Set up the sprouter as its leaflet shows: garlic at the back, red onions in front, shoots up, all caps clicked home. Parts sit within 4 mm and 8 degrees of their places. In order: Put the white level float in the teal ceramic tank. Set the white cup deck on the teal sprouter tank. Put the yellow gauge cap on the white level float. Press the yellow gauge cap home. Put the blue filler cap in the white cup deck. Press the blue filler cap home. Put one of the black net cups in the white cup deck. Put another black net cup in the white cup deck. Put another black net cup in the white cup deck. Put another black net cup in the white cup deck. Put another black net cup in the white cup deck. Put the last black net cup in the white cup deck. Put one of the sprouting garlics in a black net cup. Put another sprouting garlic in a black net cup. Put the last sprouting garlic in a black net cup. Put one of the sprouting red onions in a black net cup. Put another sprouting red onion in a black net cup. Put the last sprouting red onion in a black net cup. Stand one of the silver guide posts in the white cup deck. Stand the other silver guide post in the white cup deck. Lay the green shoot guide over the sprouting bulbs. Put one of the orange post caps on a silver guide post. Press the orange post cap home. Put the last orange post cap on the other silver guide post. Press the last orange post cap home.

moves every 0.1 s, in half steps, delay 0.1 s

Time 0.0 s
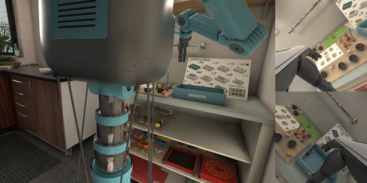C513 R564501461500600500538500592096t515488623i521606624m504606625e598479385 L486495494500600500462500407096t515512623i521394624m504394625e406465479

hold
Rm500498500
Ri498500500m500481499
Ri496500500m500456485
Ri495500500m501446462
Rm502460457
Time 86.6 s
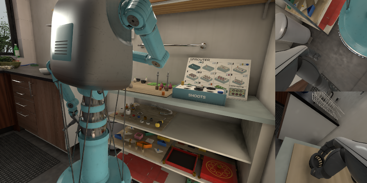C513 R469544536499600500453500588047t515516625i524578625m506578625e533499464 L381640496453583469448446434096t515512623i521394624m504394625e368519489

hold
R500500500500502498500
R500500500
hold
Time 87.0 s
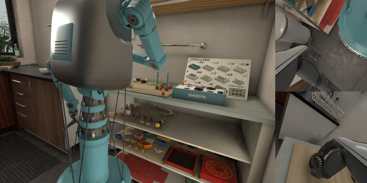C513 R469544536500600500453500589047t515516625i524578625m506578625e531502462 L381640496453583469448446434096t515512623i521394624m504394625e368519489

hold
R500484500
R500462500
R500438500
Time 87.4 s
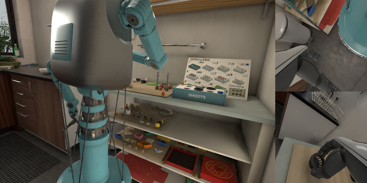C513 R469542536500600500453500589047t515516625i524578625m506578625e531502463 L381640496453583469448446434096t515512623i521394624m504394625e368519489

R500420500
R500410500
R500408500e510456528
R505410497e523440530
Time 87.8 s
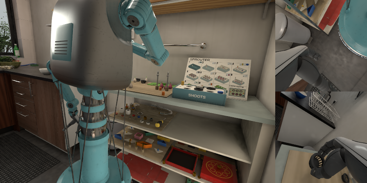C513 R469525536500600500454500589047t515516625i524578625m506578625e533496466 L381640496453583469448446434096t515512623i521394624m504394625e368519489

R510410492e526440523
R521414483500502500500e527452510
R531418473
R549428460500504500500
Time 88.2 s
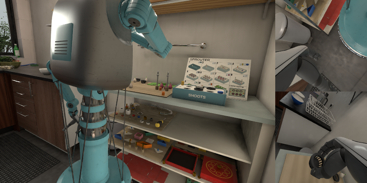C513 R472506533500600500454500589047t515516625i524578625m506578625e538485471 L381640496453583469448446434096t515512623i521394624m504394625e368519489

R564436449498506500500
R575448440498508500500
R580458435500508500500
R583464432500508500500
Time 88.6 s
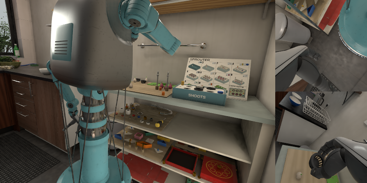C513 R486494522500600501458499591047t515516625i524578625m506578625e548480466 L381641496453583469448446434096t515512623i521394624m504394625e368519489

R585466432498508500500
R585466432498508498500
R583466432498508498500
R583466430498508500500
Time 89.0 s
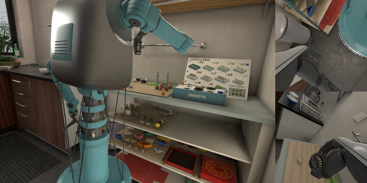C513 R503486508500600501463499593047t515516625i524578625m506578625e561478452 L381640496453583469448446434096t515512623i521394624m504394625e368519489

R583468432498508500500
R580470435498506500500
R573470441498506500500
R559476452498506500500
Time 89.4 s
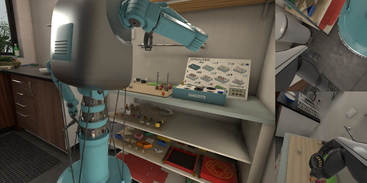C513 R520479494499600501468499595047t515516625i524578625m506578625e570475433 L381640496453583469448446434096t515512623i521394624m504394625e368519489

R544484466
R524492480498502498500
hold
hold
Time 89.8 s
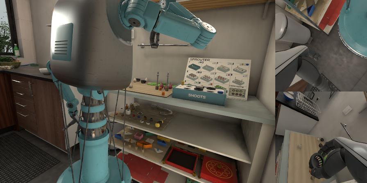C513 R528476487500600500471500596047t515516625i524578625m506578625e573473422 L381640496453583469448446434096t515512623i521394624m504394625e368519489

R500500502
hold
B500501502
B500503512
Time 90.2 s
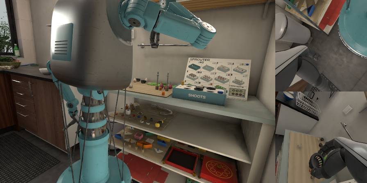C513 R528476487500600500471500596047t515516625i524578625m506578625e573472422 L381640496453583469448446434096t515512623i521394624m504394625e368519489

B500507528
B500512545
B500516557
B500518564
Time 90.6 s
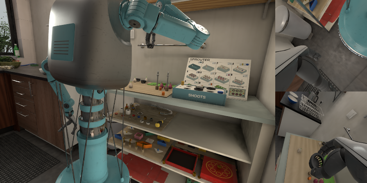C513 R520476498500600500461500592047t515516625i524578625m506578625e572472434 L372640492457583464455446429096t515512623i521394624m504394625e362519485

B500519566
B500518562
B499515553
B499511540
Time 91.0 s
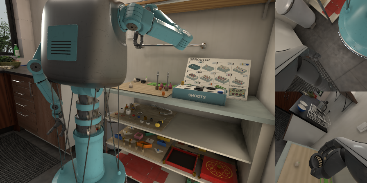C513 R500476516500600500444500583047t515516625i524578625m506578625e563472464 L356641482464583456469446422096t515512623i521394624m504394625e348519473

B500506524
hold
hold
hold
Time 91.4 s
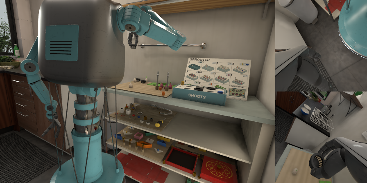C513 R493476521500600500439500580047t515516625i524578625m506578625e558472476 L352641478467583454474446420096t515512623i521394624m504394625e342519467

hold
hold
hold
hold
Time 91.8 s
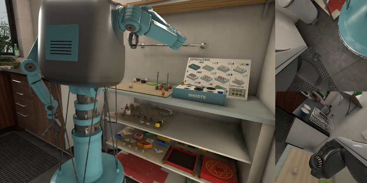C513 R493476521500600500440500580047t515516625i524578625m506578625e558472475 L352640478467583454474446420096t515512623i521394624m504394625e343519467

R500478500
R505460497500498500500
R528462486500492500500
R555484471500484500500
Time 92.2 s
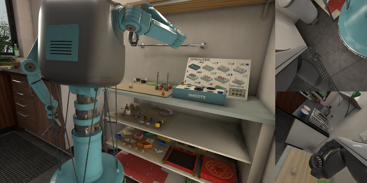C513 R494471520500600500439500579047t515516625i524578625m506578625e558470477 L352641478467583454474446420096t515512623i521394624m504394625e343519467

R577514458500478500500
R586536454500474500500
R588548452500474500500
R586548452500474498500e516506378
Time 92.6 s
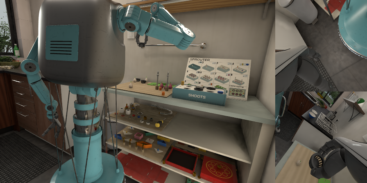C513 R510474512500600501427499568047t515516625i524578625m506578625e565472459 L352640478467583454474446420096t515512623i521394624m504394625e343519468

R584548455500478498500e507494384
R583546459500482498500e498502406
R585548459e484534430
R587550460498502498500e475558444
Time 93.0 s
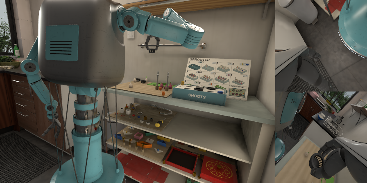C513 R528484502500600501418499557047t515516625i524578625m506578625e566472435 L352641478467583454474446420096t515512623i521394624m504394625e343519467

R591552459498514498500e467566452
R591554459498518498500e467556452
R591554459498520498500e471532445
R591554459498520498500e475520450
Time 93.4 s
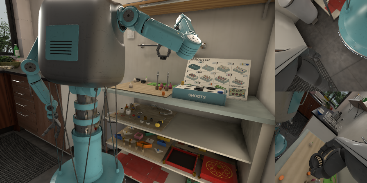C513 R547495494500600501423499564047t515516625i524578625m506578625e560485424 L352641478467583454474446420096t515512623i521394624m504394625e343519468

R591552459498520498500e479508453
R591554459500522498500e481508461
R591554459500522498500
R591554459498522498500
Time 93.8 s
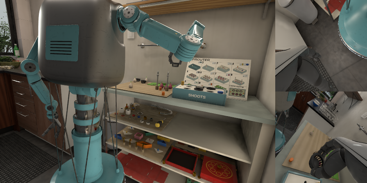C513 R566506485500600501433499574047t515516625i524578625m506578625e555487414 L352641478467583454474446420096t515512623i521394624m504394625e343519467

R591554457498526498500
R590554455500530500500
R588554454500534500500
R588552454498536498500
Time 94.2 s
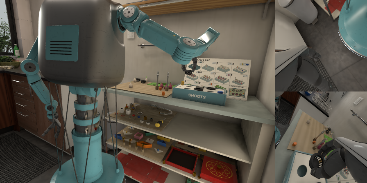C513 R585516476500600502448499586047t515516625i524578625m506578625e553490412 L352640478467583454474446420096t515512623i521394624m504394625e342519467

R586554454498536498500
R586554454500536500500
R582552455500534500500
R575548461498532500500
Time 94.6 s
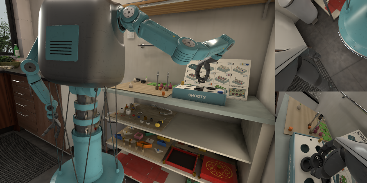C513 R604526466500600502471498596047t515516625i524578625m506578625e552491412 L352640478467583454474446420096t515512623i521394624m504394625e342519467

R555542471498524498500
R533534482500516498500
R514522491
hold
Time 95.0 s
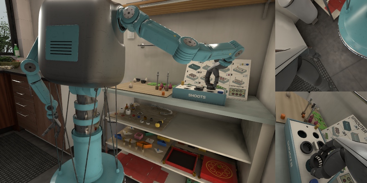C513 R614534461501600501486499599047t515516625i524578625m506578625e554490414 L352640478467583454474446420096t515512623i521394624m504394625e342519467

R500504502t502511499i499495500m500494498
hold
hold
R498508500
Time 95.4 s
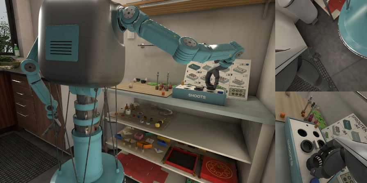C513 R614535461501600501486499599047t517516625i523578626m506577625e554490414 L352640478467583454474446420096t515512623i521394624m504394625e342519467

R498518502498502500500
R498524502
R498524500
R500522500t499512498i500495499
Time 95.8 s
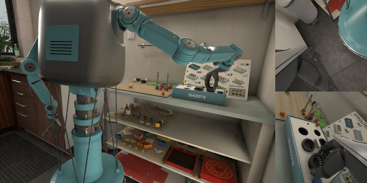C513 R614538461501600500487500599047t517516625i523578626m506577625e554491415 L352640478467583454474446420096t515512623i521394624m504394625e342519467

R500520500t499509499i500496500m500496499
R500512500t500503500i500499500m500499500
R500506500t501499500i500501500m500501500
Rt501499500i500501500m500501500
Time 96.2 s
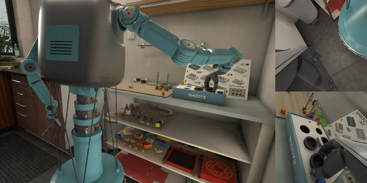C513 R614541461501600500487500599048t516515625i524578626m506578625e553492416 L352640478467583454474446420096t515512623i521394624m504394625e342519467

Rt501498500i499502500m500502500
Rt500498500i499503500m500502500
Rt500497500i500504500m500503500
Rt500496500i500504500m500502500
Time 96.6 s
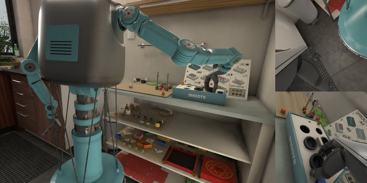C513 R614541461501600500487500599052t517513625i523580626m507581625e553492416 L352641478467583454474446420096t515512623i521394624m504394625e342519467

Ri500504500m500501500
R500490500
R500470500
R498444502t500501500i501500500e505478485
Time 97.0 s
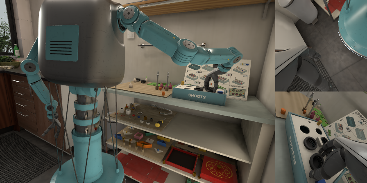C513 R614540461501600500487500599058t517510625i523584626m507582625e553492416 L352640478467583454474446420096t515512623i521394624m504394625e342519467

R493424508t499501500i501499500
R487416517i500498500
R478418530t499501500
R466430549500502502500i500499500
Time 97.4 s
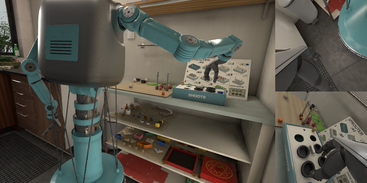C513 R612525463501600500487500599057t516510625i524583626m507582625e554488413 L352640478467583454474446420096t515512623i521394624m504394625e343519468

R451444566
R442464579500502502500t499498500i500502500m500503500
R437484586500504500500
R434498591
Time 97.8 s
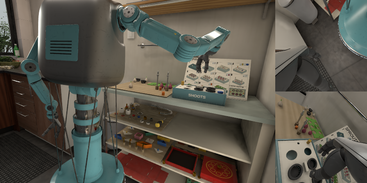C513 R601514478501600500489501599059t515510625i524583626m507583625e554488413 L352640478467583454474446420096t515512623i521394624m504394625e343519468

R432504591502504502500
R432506591
R434506591502504502500e513494522
R435506592e518488527
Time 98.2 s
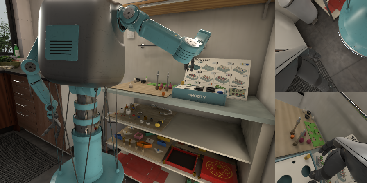C513 R587515497501600499491501600061t515509625i523584626m507585625e555489416 L352640478467583454474446420096t515512623i521394624m504394625e343519468

R432506591502502500500e518488537
R432506591502504500500e519490547
R435506592502504502500e515498558
R435508592502504502500e507512570
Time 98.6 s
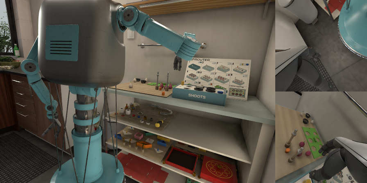C513 R573516515501600499494501600061t515509625i523584626m507585625e559486424 L352641478467583454474446420096t515512623i521394624m504394625e343519468

R435506592e497526580
R435506592502502500500
R433506593502504500500
R433506593
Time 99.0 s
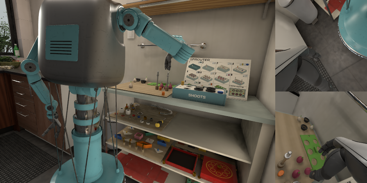C513 R560518535500600500496500600061t515509625i523584626m507585625e559491441 L352640478467583454474446420096t515512623i521394624m504394625e343519468

R432506591500504500500
R432504591500504500500
R432504591
R434506591502502500500
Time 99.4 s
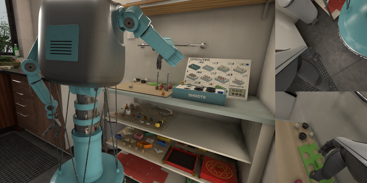C513 R545519554500600499499501600061t515509625i523584626m507585625e553496461 L352640478467583454474446420096t515512623i521394624m504394625e343519468

R434506589502504500500
R434506589502504500500
R432506591502504502500
R434512591
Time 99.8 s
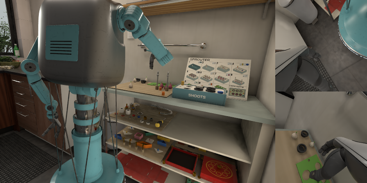C513 R531520573500600499502501600061t515509625i523584626m507585625e543496480 L352640478467583454474446420096t515512623i521394624m504394625e343519468

R437524586500504500500
R448546571
R464568549502502500500
R481572527
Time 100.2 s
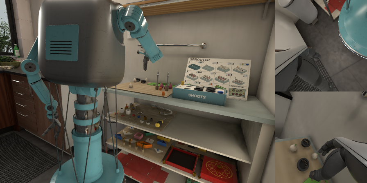C513 R519527589500600499504501600061t515509625i523584626m507585625e529493495 L352641478467583454474446420096t515512623i521394624m504394625e343519468

R492560510
R500538502
R502518500
R502506500
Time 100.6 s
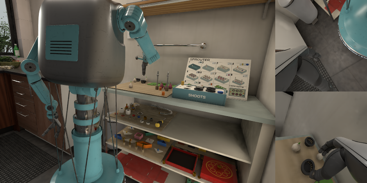C513 R517537592500600500504500600061t515509625i523584626m507585625e524495496 L352640478467583454474446420096t515512623i521394624m504394625e343519468

hold
hold
hold
hold
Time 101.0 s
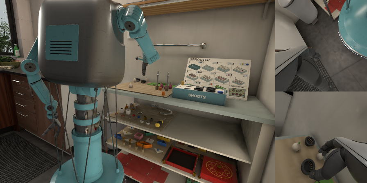C513 R517537592500600500504500600061t515509625i523584626m507585625e524496496 L352640478467583454474446420096t515512623i521394624m504394625e343519467

R500518498
R500538498
R498554498
R500556498t500502500i500498500m500497501
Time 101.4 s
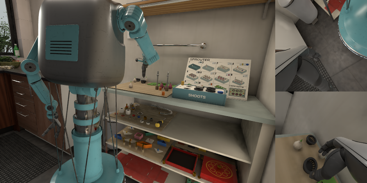C513 R517542592500600500504500600061t515509625i523584626m507585625e524497496 L352640478467583454474446420096t515512623i521394624m504394625e343519468

R500550498t500504500i500496500m500495501
R500538500m500495500
R500520500t500504500i500496500m500494500
Rt500504500i500495500m500494500
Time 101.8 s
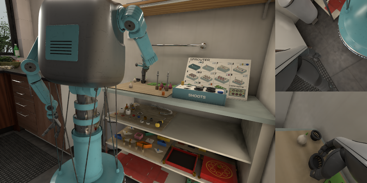C513 R517552591500600500504500600053t515512625i523581626m507580626e521499495 L352640478467583454474446420096t515512623i521394624m504394625e343519468

Rt500504500i500495500m500494500
Rt500499500i500494500m500500499
Rt500501500i500499500m500498499
Rt500506499i500499499m500496499
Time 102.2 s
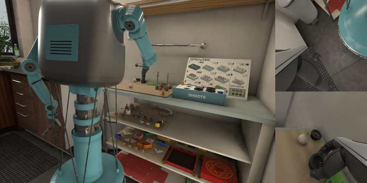C513 R517552591500600500504500600050t515512625i524576626m507577626e521499495 L352640478467583454474446420096t515512623i521394624m504394625e343519467

Rt501512499i500497499m500494499
R500490500t501512498i500496499
R500468500t500512499i500494500m500493499
R500444500
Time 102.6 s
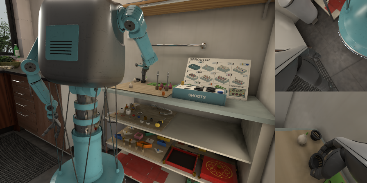C513 R517551591500600500504500600047t516514624i524576625m507576625e521499495 L352640478467583454474446420096t515512623i521394624m504394625e343519468

R500424500i499494499
R500414500
R500412502
R498424500
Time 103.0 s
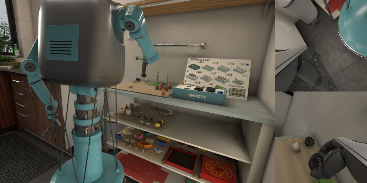C513 R517535591500600500504500600047t515513625i524575625m507575626e524496496 L352640478467583454474446420096t515512623i521394624m504394625e343519467

R498442500
R500466500
hold
R500498500
